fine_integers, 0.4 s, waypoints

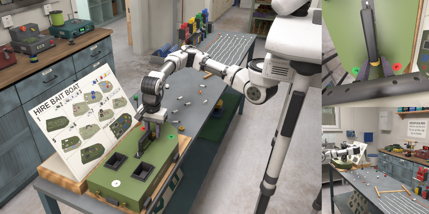R 591 278 99, 0 0 -100, 99 12 0, 32. Base. Camera 163 1028 790, 39 -74 -55, -89 -45 -2
59123,27804,9892,20854,23457,-9,3238,0,0,0

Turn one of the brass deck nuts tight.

59324,27882,9896,14262,27969,8,2438,-1,-9,0
